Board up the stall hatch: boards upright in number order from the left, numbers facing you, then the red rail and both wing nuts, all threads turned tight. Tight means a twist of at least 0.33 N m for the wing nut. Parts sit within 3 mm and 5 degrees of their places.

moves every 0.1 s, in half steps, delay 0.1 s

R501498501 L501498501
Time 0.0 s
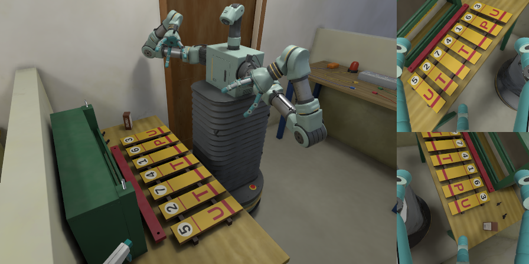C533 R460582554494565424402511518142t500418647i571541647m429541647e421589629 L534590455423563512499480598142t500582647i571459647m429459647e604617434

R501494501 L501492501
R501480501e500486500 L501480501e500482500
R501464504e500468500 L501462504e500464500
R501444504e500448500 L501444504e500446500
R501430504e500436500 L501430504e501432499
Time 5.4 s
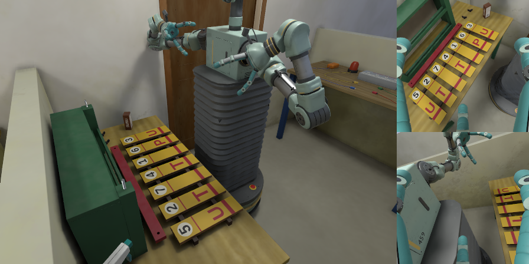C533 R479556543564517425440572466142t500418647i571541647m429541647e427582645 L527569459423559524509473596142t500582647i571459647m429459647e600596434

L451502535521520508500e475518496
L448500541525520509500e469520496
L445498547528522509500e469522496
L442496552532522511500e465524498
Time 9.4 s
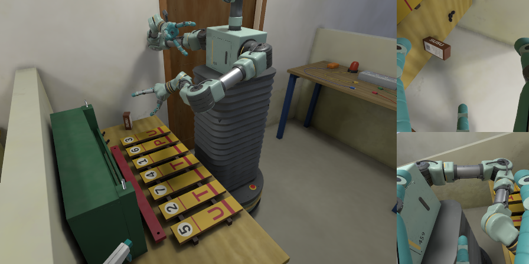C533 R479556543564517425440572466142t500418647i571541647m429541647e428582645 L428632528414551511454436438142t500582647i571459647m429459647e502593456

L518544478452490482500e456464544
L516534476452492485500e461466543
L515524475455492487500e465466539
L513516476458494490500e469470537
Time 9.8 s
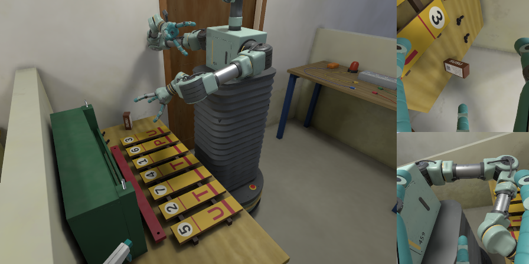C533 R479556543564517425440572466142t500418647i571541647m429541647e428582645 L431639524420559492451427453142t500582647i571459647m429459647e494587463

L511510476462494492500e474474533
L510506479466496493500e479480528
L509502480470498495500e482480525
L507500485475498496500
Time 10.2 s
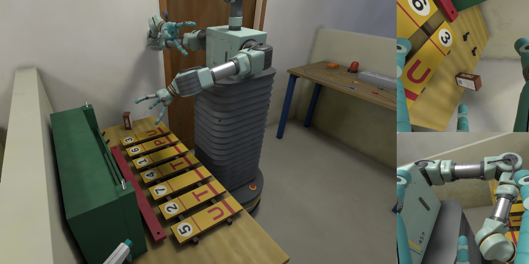C533 R479556543564517425440572466142t500418647i571541647m429541647e428582645 L432641519423559477448421468142t500582647i571459647m429459647e490583468

L505498487480498497500
L505498490484498498500
L503498494490498498500
L503498497493500498500
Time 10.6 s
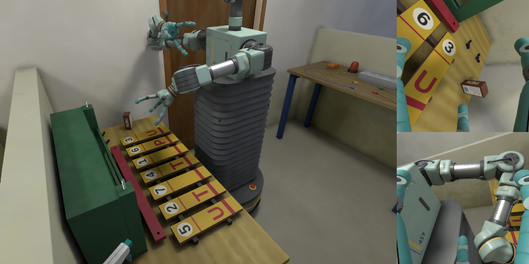C533 R479556543564517425440572466142t500418647i571541647m429541647e428582645 L433642517424558470447418477142t500582647i571459647m429459647e488580472

hold
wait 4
L501496504
L503494506
hold
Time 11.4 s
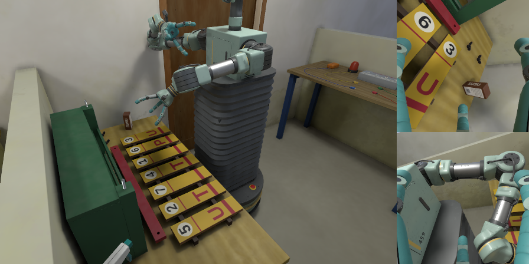C533 R479556543564517425440572466142t500418647i571541647m429541647e428582645 L433642516424557469447418478142t500582647i571459647m429459647e488580472

hold
hold
L501498501
B502504500
B507513500
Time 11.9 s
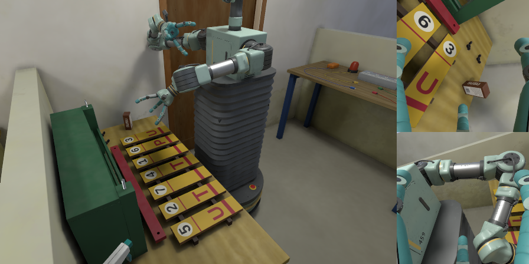C533 R479556543564517425440572466142t500418647i571541647m429541647e427582645 L433641517424557469447418478142t500582647i571459647m429459647e487580472

B514526501
B520537501
B525547501
B528553501
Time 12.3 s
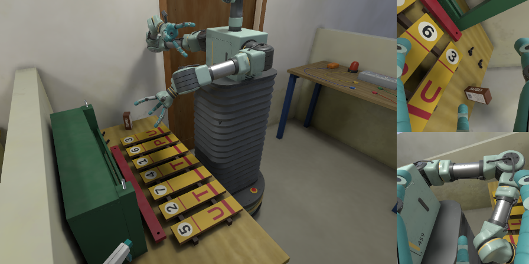C533 R479556531564517425440572465142t500418647i571541647m429541647e428582627 L434641504425558468447418478142t500582647i571459647m429459647e489580455

B530557501
B530556501
B529553501
B525547501
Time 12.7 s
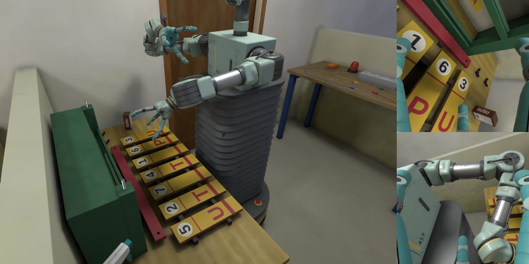C533 R481556506564517425440572465142t500418647i571541647m429541647e430582608 L436641479424557469447418478142t500582647i571459647m429459647e491580435

B521539501
B515528501
B509516501
hold
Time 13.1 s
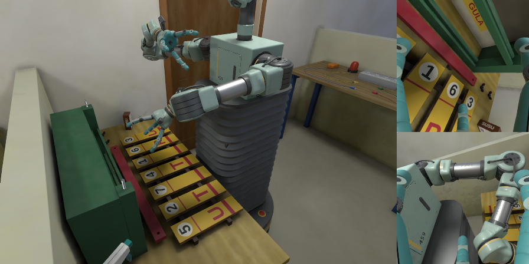C533 R483556485564518426440572465142t500418647i571541647m429541647e432582588 L438641459425558469447418478142t500582647i571459647m429459647e493580415

hold
hold
hold
R503498492500500500500
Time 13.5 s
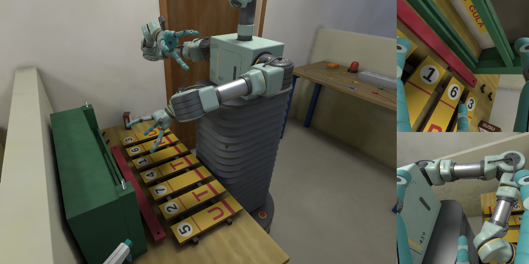C533 R483556487564517425440572465142t500418647i571541647m429541647e432582588 L438641460425557468447418478142t500582647i571459647m429459647e493580415

R505498490
hold
hold
hold
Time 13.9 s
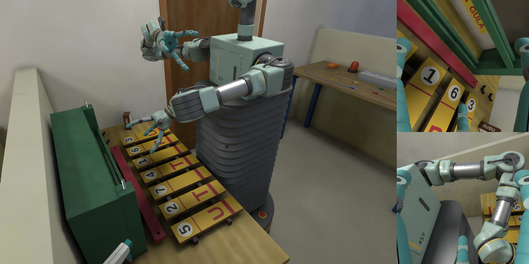C533 R483556485565517426440572465142t500418647i571541647m429541647e431583587 L438641459425558468447418478142t500582647i571459647m429459647e493580414

L503496500 E494501
E475504
E452508
E442509
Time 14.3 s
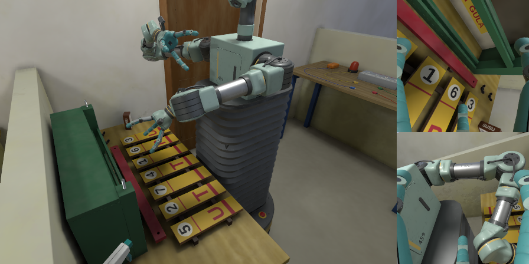C533 R483556486564517425440572465142t500418647i571541647m429541647e431583587 L438641459425557468447418478142t500582647i571459647m429459647e493580414

L503498500 E453507
hold
hold
hold
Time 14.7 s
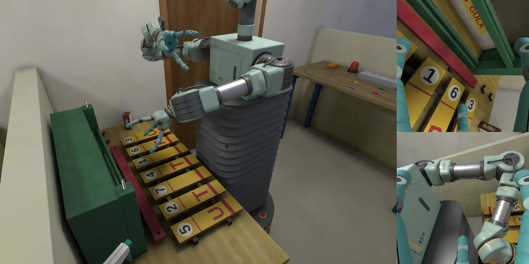C533 R483556486564517425440572465142t500418647i571541647m429541647e431583587 L438641459425557468447418478142t500582647i571459647m429459647e493580414

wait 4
R504496498
R502494497498500496500
R497492493497502491500e503506507
R490488489495506482500e506510509
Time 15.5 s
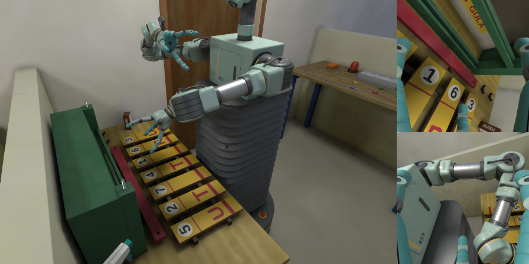C533 R483556485565516425441572464142t500418647i571541647m429541647e431583587 L438641459425557468447418478142t500582647i571459647m429459647e493580414

R482486484493508474500e508510513
R473484480491512466500e511514519
R459484475490518460500e514516519
R441486469489526455500e516518523
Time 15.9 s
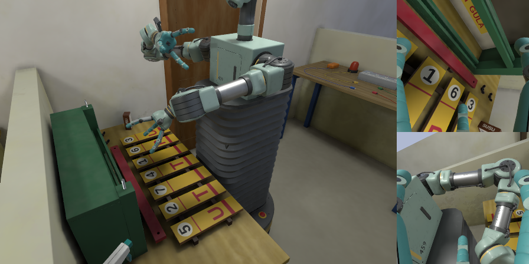C533 R479554483563504422450579464142t500418647i571541647m429541647e433584590 L438641459425557468447418478142t500582647i571459647m429459647e493580414

R422494466492534450500e519518526
R401508464493540445500e521518530
R381526466498548441500e523518534
R360550469502558442500e525516535
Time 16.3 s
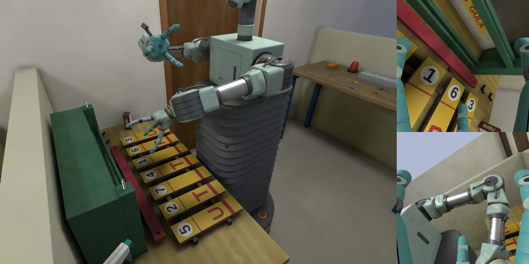C533 R468552478549487414465588467142t500418647i571541647m429541647e435586594 L438641459425557468447418478142t500582647i571459647m429459647e493580414

R345576478511566443500
R337606490519570445500
R335636507527574448500e528510537
R341662528533576450500e529510536
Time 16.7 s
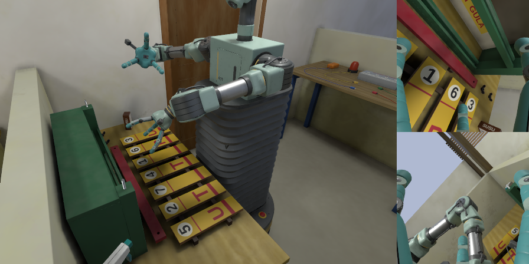C533 R443563474513480403486597478142t500418647i571541647m429541647e439588599 L438641459425557468447418478142t500582647i571459647m429459647e493580414

R353684550542576453500e529506533
R373698570549572458500e527502532
R394702589555566464500e525498531
R419698602557560468500
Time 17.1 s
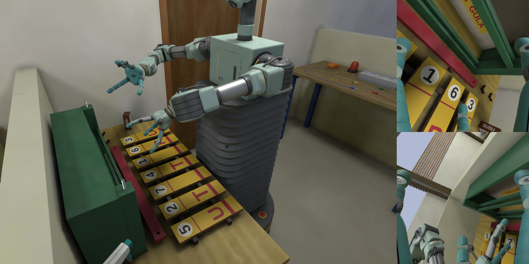C533 R417591480470502405508600499142t500418647i571541647m429541647e444589605 L438641459425557468447418478142t500582647i571459647m429459647e493580414

R440684611556554472500
R461664611554546476500
R478640607550538478500
R490616596544530481500
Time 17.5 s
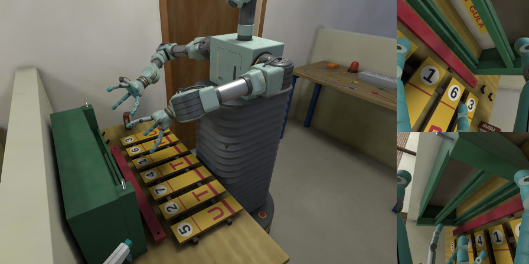C533 R404625499444539426530592525142t500418647i571541647m429541647e448588611 L438641459425557468447418478142t500582647i571459647m429459647e493580414

R496588579536522485500
R501560558525516490500
R503534535
R504514517
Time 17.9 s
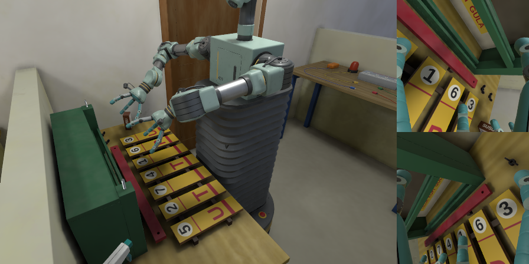C533 R403640511440555441541584537142t500418647i571541647m429541647e450587612 L438641459425557468447418478142t500582647i571459647m429459647e493580414

R504504505503502499500
hold
hold
hold
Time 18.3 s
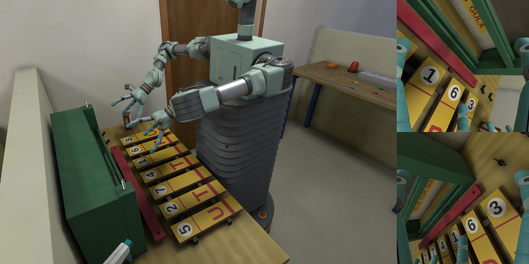C533 R403642514440557444542582539142t500418647i571541647m429541647e450587612 L438641459425557468447418478142t500582647i571459647m429459647e493580414

R503496499
hold
R504492498
hold
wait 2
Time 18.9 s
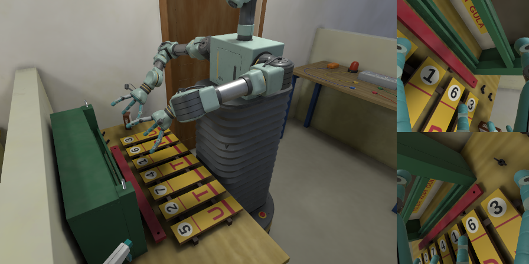C533 R403641513440557444542582539142t500418647i571541647m429541647e450587612 L438641459425557468447418478142t500582647i571459647m429459647e493580414

hold
R504496501 L497514501500496500500t500494500i495503500m505503500
L491532503500492500500t500488500i489506500m511506500
L481560507500488500500t500489500i490506500m510506500
L473580509500484500500t500491500i491505500m509505500
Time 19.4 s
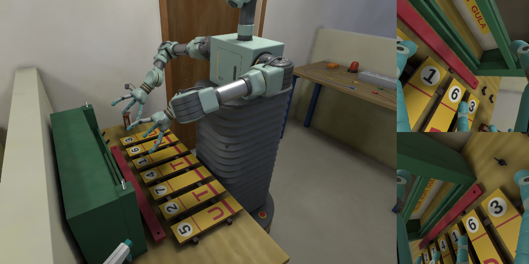C533 R403641513440557444542582539142t500418647i571541647m429541647e450587612 L437644459426558466447418477129t500573647i563464647m437464647e493582415

L469594511500482500500t500494500i490506500m509505500
L469594511499480502500t500495500m508505500
L475580510501484503500t500495500i497502500m503502500
L481560507502488501500t500497500
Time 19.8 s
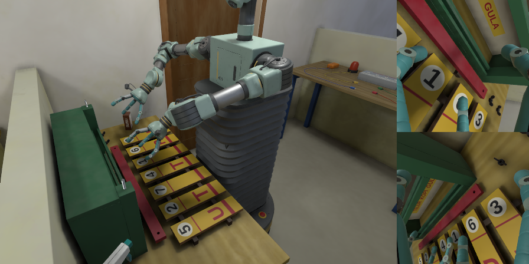C533 R403641513440557444542582539142t500418647i571541647m429541647e450587612 L432659461429557459450418472108t500564647i552470647m447470647e491593423

L491534503502492501500t500495501i488507500m512507500
Lt500500499i498501500m502501500
Lt500497500i496502500m504502500
L501498498i505497499m496497499
